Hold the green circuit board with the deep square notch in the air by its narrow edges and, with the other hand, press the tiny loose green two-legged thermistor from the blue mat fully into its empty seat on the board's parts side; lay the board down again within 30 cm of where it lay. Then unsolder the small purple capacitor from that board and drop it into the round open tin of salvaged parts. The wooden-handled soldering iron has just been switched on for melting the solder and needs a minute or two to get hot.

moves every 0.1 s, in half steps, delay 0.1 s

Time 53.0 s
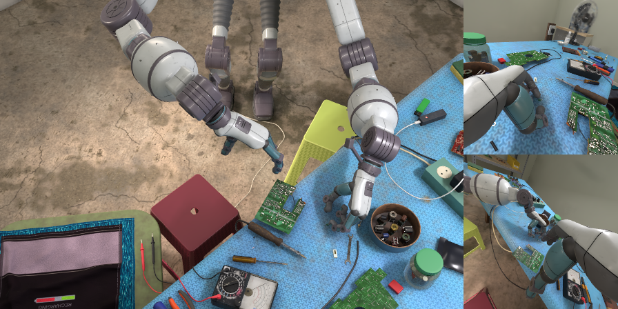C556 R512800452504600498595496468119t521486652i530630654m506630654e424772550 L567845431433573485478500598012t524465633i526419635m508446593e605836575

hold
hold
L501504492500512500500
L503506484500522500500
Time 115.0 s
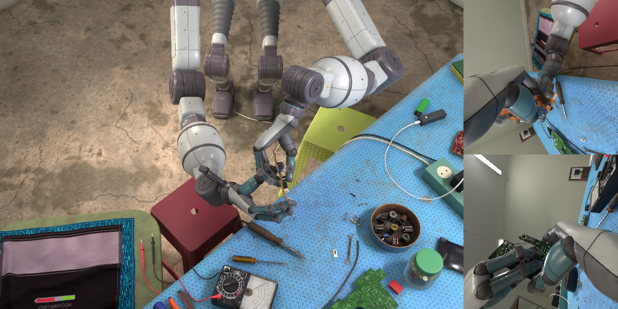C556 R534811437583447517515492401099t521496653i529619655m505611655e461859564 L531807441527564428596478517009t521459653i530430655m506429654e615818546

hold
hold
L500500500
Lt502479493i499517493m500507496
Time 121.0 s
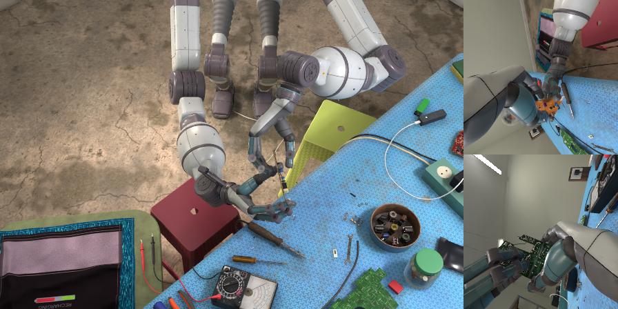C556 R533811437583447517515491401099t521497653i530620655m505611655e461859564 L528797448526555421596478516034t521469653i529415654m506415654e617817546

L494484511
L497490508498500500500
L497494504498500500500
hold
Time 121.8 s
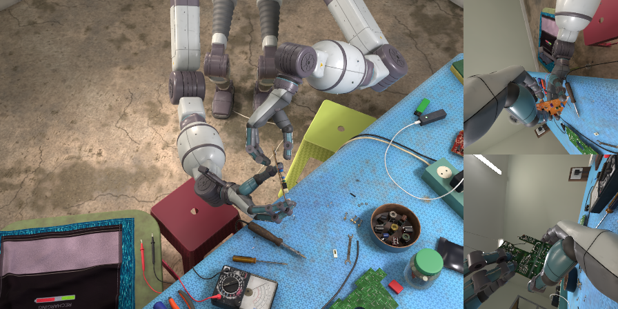C556 R533811437583447517515492401099t521497653i530620655m505611655e461859564 L527795450526551418596478517033t521468653i529416654m506415654e617817547

L496498499479506502500t500496500i500504500m500505500
L496496497479506502500t500496500i501505500m500505500
Lt500497500i501505500m500505500
L500498500496500501500t500497500i500505500m500505500
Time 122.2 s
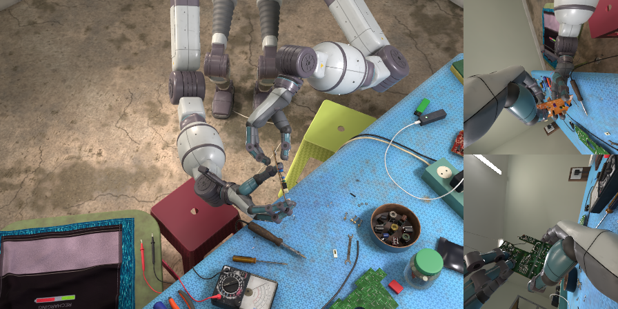C556 R533811437583447517515492401099t521497653i530620655m505611655e461859564 L526794449522541412597482516023t521464653i530421655m506421654e620821549

Lt500497500i500505500m500505500
Lt500496500i500505500m500505500
Rt504530502i498473502m501496500 Lt500496500i500505500m500505500
Lt500496500i500505500m500505500
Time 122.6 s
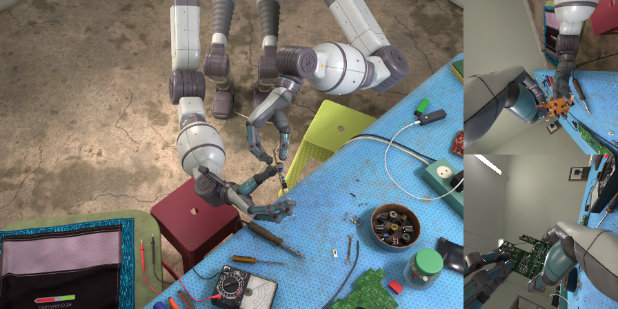C556 R533811437583447517515492401099t521497653i530620655m505611655e461859564 L526793449522541411597482516012t522460653i530427655m506427655e620821550

Lt500496500i500505500m500505500
Lt500496500i500505500m500505500
Lt500496500i500505500m500504500
Lt500496500
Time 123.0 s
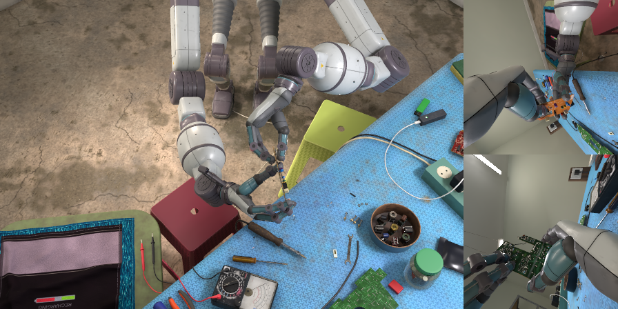C556 R533811437583447517515492401099t522496654i529620655m506611655e461859564 L526794449522541411597482516001t522455653i530434655m506434655e620821550

Lt500499500
Lt501489496i499508496m501504497
Lt502478491i499515493m501508495
Lt503470487i499520491m501510495
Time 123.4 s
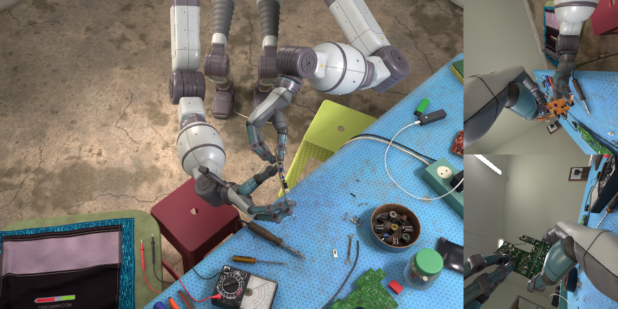C556 R533811437583447517515492401099t522496653i529620655m506611655e461859564 L526794449522541411597482516000t522453653i530435654m506435654e620821550

Rt502530501 Li499519491
hold
Rt501523502i499480502m500497500 Li502519491m500510495
Rt500507501i500493501m500499500
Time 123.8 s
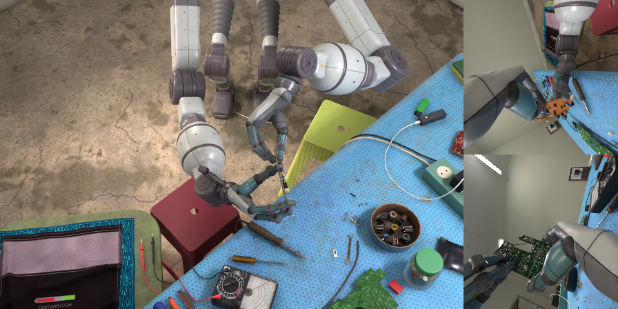C556 R533811437583447517515491401099t522496653i529620655m506611655e461859564 L526794449522541411597482516000t521452652i528436654m506435654e620821550

Rt500499500i500501500m500501500
hold
Rt500500501m500501500
Ri500500501m500501500
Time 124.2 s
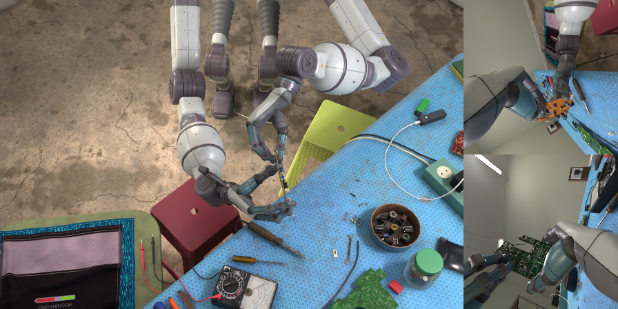C556 R533811437583447517515492401104t522493653i530622655m505612655e461859564 L526794449522541411597483516000t521452652i528436654m505436654e620821550

Rt500499500i500501501m500504500 L500500500
Rt500495499i500506499m500510500
Rt500492498i500507498m501519499
Rt500494498
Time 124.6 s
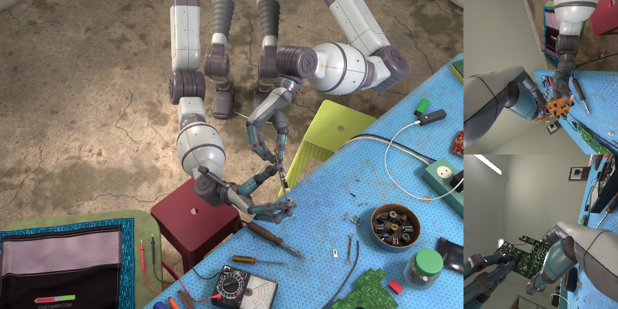C556 R533811437583447517515492401118t522488652i530628654m506623655e461858564 L526794449522541411597482516000t521452652i528436654m505436654e620821550

Rt500498499i500502499m500508499
Rt499501500m500501500
hold
hold
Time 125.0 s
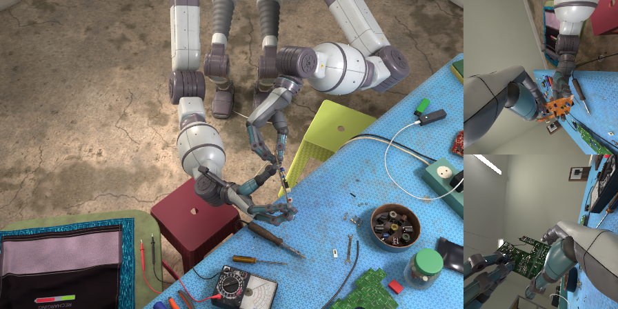C556 R533811437583447517515492401119t522486652i530629653m506631654e461859564 L526794449522541411597482516000t521452652i528436654m505436654e620821550

hold
hold
hold
hold
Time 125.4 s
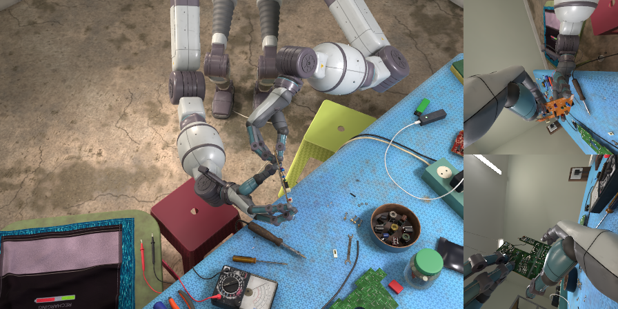C556 R533811437583447517515492401119t521486652i530630653m506631654e461859564 L526794449522541411597482516000t521452652i528436654m505436654e620821550

hold
hold
hold
R494504499
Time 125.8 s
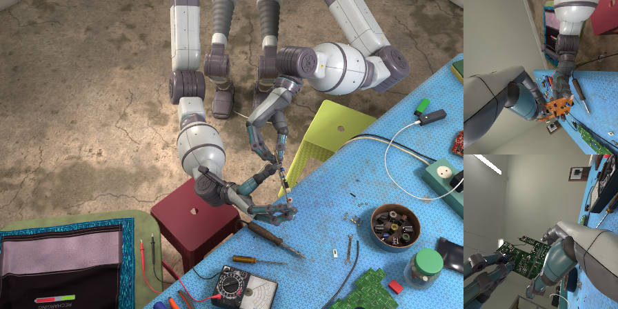C556 R533811437583447517515492401119t521486652i530630653m506631654e461859564 L526794449522541411597482516000t521452652i528436654m505436654e620821550

R488508498
R480510496500500502500
R476508496501500506500
R478496496503500519500
